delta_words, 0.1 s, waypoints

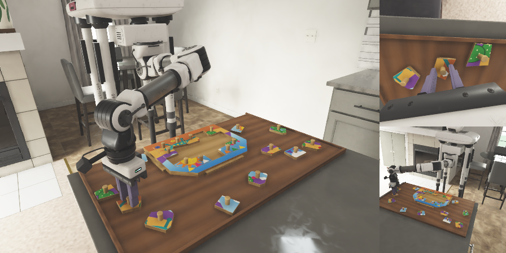R -167 407 488, 0 100 0, -77 0 64, 30. Base. Camera 1358, -1 40 91, 100 4 0

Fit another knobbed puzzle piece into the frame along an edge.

R up 1 away 1 cw 1 close 22 B500500500
